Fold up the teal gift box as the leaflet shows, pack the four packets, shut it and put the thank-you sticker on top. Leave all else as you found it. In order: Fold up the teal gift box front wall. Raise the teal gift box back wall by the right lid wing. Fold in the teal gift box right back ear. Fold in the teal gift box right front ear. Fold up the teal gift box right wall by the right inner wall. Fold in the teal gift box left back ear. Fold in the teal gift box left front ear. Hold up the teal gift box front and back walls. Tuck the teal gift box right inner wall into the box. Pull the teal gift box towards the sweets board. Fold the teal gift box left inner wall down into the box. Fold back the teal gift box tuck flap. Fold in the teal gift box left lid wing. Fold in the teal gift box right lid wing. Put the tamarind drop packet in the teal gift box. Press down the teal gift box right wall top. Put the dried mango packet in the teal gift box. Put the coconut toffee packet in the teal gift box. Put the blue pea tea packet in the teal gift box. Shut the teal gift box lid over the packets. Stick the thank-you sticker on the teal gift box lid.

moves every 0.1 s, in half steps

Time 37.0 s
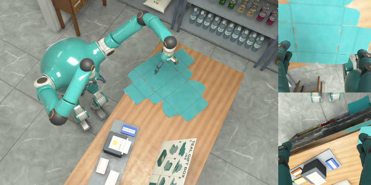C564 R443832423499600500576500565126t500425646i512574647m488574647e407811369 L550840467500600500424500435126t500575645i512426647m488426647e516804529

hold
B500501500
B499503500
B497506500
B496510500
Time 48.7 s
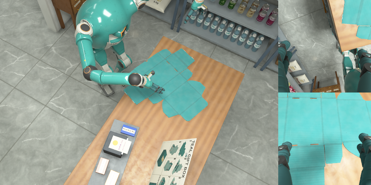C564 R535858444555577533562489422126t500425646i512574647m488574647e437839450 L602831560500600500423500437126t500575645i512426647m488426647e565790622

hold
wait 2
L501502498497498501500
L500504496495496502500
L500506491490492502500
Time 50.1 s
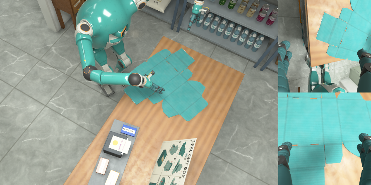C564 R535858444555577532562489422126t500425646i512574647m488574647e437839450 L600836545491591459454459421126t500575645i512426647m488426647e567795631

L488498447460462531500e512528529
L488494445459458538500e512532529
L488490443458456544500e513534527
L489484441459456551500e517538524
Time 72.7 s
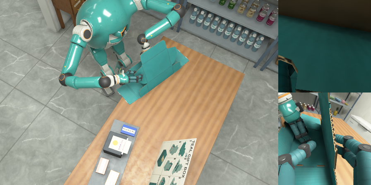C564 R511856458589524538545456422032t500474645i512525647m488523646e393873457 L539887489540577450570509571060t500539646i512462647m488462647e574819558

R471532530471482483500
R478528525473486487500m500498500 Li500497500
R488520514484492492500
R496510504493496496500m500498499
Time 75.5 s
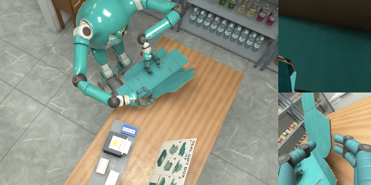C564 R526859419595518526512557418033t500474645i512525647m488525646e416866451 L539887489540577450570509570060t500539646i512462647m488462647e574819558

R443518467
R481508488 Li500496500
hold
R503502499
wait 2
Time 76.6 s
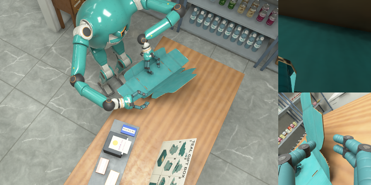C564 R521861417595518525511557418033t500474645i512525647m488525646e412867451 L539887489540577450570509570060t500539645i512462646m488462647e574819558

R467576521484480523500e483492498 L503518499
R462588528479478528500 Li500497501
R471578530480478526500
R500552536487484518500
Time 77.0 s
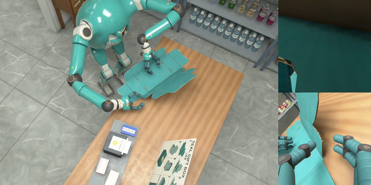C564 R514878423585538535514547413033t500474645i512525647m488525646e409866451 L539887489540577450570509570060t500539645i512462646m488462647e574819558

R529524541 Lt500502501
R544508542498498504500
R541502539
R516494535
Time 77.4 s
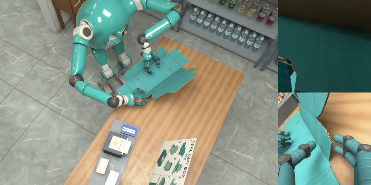C564 R520880431583543537516545412033t500474645i512525647m488525646e411867451 L539887489540577450570509570060t500539645i512462647m488462647e574819558

R489490530
R481486524
R485484521 Lt500502501i500497501
R490480529i500499499m500499500
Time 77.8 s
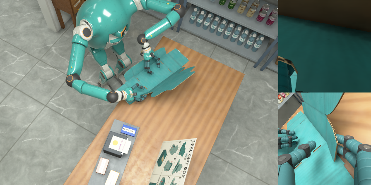C564 R518878438583543536515545412034t500474645i512525647m488526647e405866452 L539887489540577450570509570060t500539646i512462647m488462647e574819558

R494476535
R503476544500498500500e485480499 Li500497500
R512478547i500498499m500498500
R526484547i500497499m500499500
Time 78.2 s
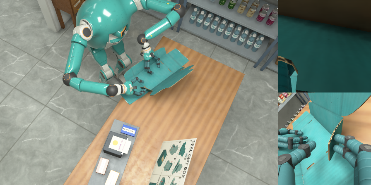C564 R518873446582543537516545412034t500474645i512527647m488525647e402863452 L539887489540577450570509570060t500539646i512462647m488462647e574818558

R537492543502498501500
R545498536i500496499
R549506527i500496500 Li500498501
R546512516
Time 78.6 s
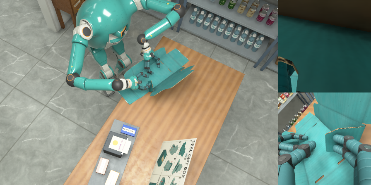C564 R527871456582543538517546413033t500474645i512524646m488524647e408863451 L539887489540577450570509570060t500539646i512461647m488462647e574818558

R541516507
R531514500
R521512497i500501500
Ri500502501
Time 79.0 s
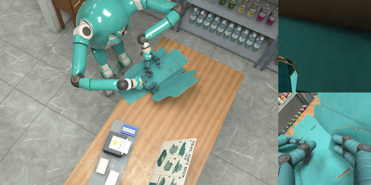C564 R534874457582543538517546413032t500474645i512522646m488524647e415865451 L539887489540577450570509570060t500539646i512462647m488462647e574819558

R500502496
R479492494i500502500 Li500499500
R455484491i500502500
R443486480i500502500 Lt500502500
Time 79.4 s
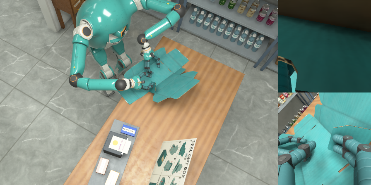C564 R529872456582543538517546413032t500474645i512523646m488524647e410864451 L539887489540577450570509570060t500539646i512462647m488462647e574818558

R440494468
R430498456e442488509
R417500447e434484512
R410502444
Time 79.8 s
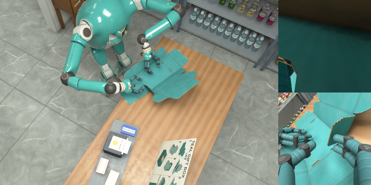C564 R516871449582543538516545412033t500474645i512525646m488524647e397861452 L539887489540577450571509570061t500539645i512462646m488462647e574819558

R412504449498498499500
R416512476488486496500
R426522505479474492500 Lt500501501
R456518512485480495500
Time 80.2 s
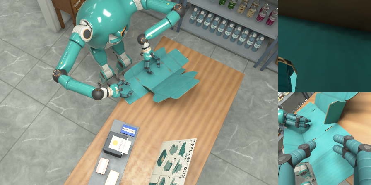C564 R494873442580543541526537411033t500474645i512525646m488524647e385861457 L539887489540577450571509570061t500539645i512462646m488462647e574819558

R487508504495492497500
hold
Lt500501501
R499504502497496501500 Li500500501
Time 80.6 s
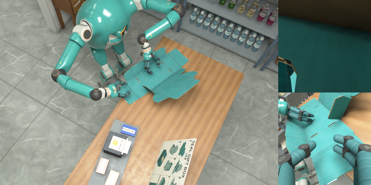C564 R492874443579543543530534411033t500474645i512525646m488524647e384861457 L539887489540577450571509570060t500539645i512461646m488462647e574819558

R478518525483480494500
R458532553469464487500
R451540567462456486500 Lt500501501
R460536567464458487500
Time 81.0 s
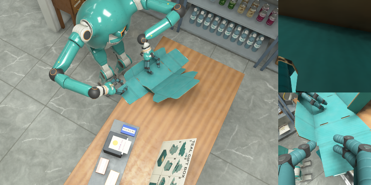C564 R486879451574546549547517413033t500474645i512525646m488524647e379864460 L539887489540577450571509570060t500539646i512462647m488462647e574819559

R493524559476470490500e489506508
R527512549487484494500
R546504541
R549500531
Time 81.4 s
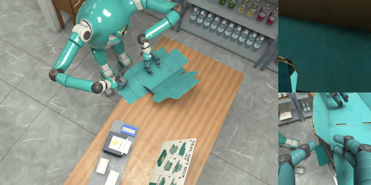C564 R487883464567550554563500422033t500474645i512525646m488524647e380866460 L539887489540577450571509570060t500539646i512462647m488462647e574819558

R541492507
R530486481
R523486471 Li500500499
R522488475
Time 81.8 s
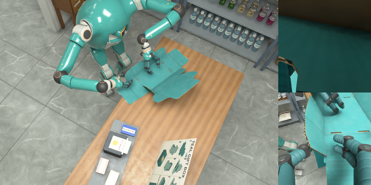C564 R494880463567550555563500422034t500473646i512525646m488524647e387867457 L539887489540577450571509570060t500539646i512462647m488462647e574819558

R530484477t500501500
R539482479
R547482486t500502500 Li500500501
R554484496
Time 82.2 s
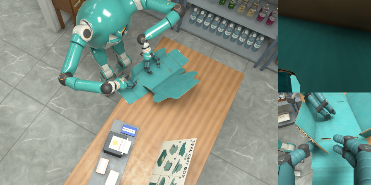C564 R502877460567550555563500423035t500473646i512525646m488524647e396867454 L539887489540577451570509570060t500539646i512461646m488462647e574819558

R556488508t500503499 Li500501501
R555494519
R547500530
R539504538
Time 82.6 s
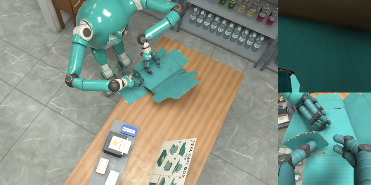C564 R513875464567550555563500423032t500475645i512525646m488524647e406868452 L539887489540577450571509570060t500539646i512462647m488462647e574819558

R528510538e513500497
R518512536e503500499
R508510529t500499500e499504502
R504508518500500500500t500499501
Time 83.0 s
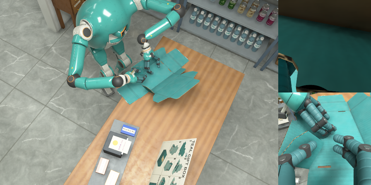C564 R517876472567550555563500423031t500476645i512525646m488524647e407869452 L539887489540577450571509570060t500539646i512462647m488462647e574819558

R503506508t500498501
R501504498
R495496475
R487488451 Lt500501500
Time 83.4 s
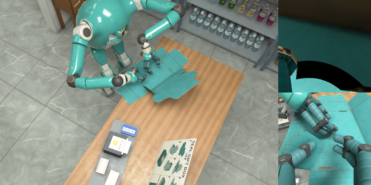C564 R517876471567550555563500423032t500475646i512525646m488524647e407869452 L539887489540577450571509570060t500539646i512462647m488462647e574819558

R472488444t500498500 Lt500501500
R459494448 Lt500500499
R448504461t500499500 Lt500499500
R438506467
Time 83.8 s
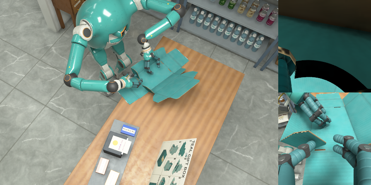C564 R510875462567550555563500422034t500474646i512525646m488524647e401867453 L539887489539577450571509570061t500540645i512462646m488462647e574819559

R432498457t500501500 Lt500500501
R430488447 Lt500500501
R454488461
hold
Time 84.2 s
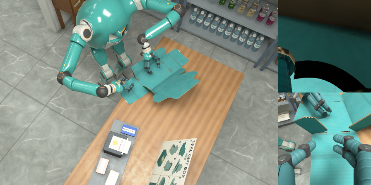C564 R495873452568550554563500422033t500474646i512525646m488524647e392864455 L539887489539577450571509570060t500539645i512462647m488462647e574819559

Lt500499501
hold
hold
hold
R477500484516518517500t500493500i500506500m500507500 L503516499
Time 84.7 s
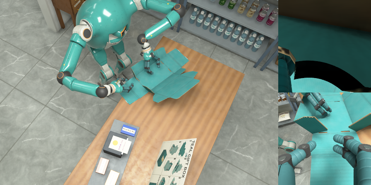C564 R495873452567550555563500422033t500474646i512525646m488524647e392864455 L539887489540577450571509570060t500539645i512462647m488462647e574819559

R452498471532536534500
R442500469539542538500t500495500e447446512
R446504473541544539500e450450515 Li500501500
R451512478542544537500e453456519
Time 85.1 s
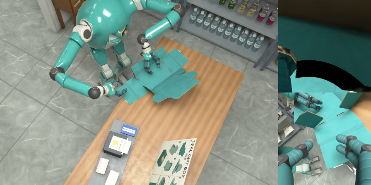C564 R483873446569554549534536413045t500468646i512530647m488531647e382854457 L539887489540577450571509570060t500539646i512462647m488462647e574819559

R454518484541544534500e456458521
R459528488539546533500
R465534494539546533500
R475542496542546532500
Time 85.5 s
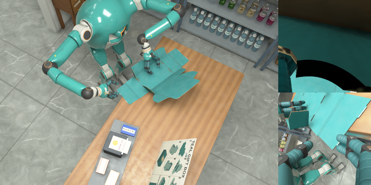C564 R475877443570557543497562422046t500468646i512531647m488531647e373846462 L539887489540577450571509570060t500539646i512462647m488462647e574819558

R487546500541546530500
R506544505535540524500
R523538512526532520500
R535522520514518512500 Li500502501
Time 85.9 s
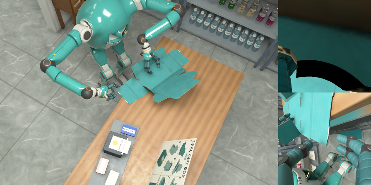C564 R474888444571560537460578451046t500468646i512531647m488531647e371844463 L539887489540577450571509570060t500539646i512462647m488462647e574819558

R538506526
R540498531
R538496528t500504500i500496500m500496500
R521486513t500505500i500495500m500495500 Li500501500
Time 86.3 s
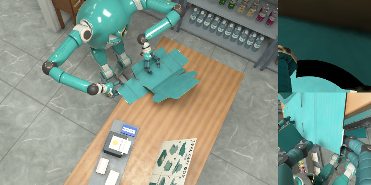C564 R483888450571560536457578454044t500469646i512530647m488530647e374846461 L539887489539577450571509570060t500539646i512462647m488462647e574819559

R502476496498498499500t500505500i500495500m500495500
R495468497490490493500i500498500m500498500
R496466503479482487500t500509497i500493498m500494498
R497472505474474485500t500514495i500489497m500490497
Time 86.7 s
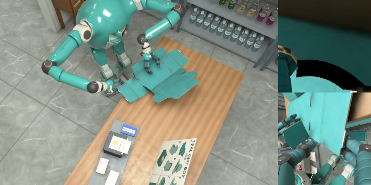C564 R482881451571560536465576445033t500475645i512526646m488525646e373844461 L539887489540577450571509570060t500539646i512462647m488462647e574819559

R496476507470470480500t500511496i500490497
R496478507465466476500t500494502i500502501m500503501e493494505
R497476510458462472500i500506502 Lt500499500
R500474509453456470500i500506502m500506502
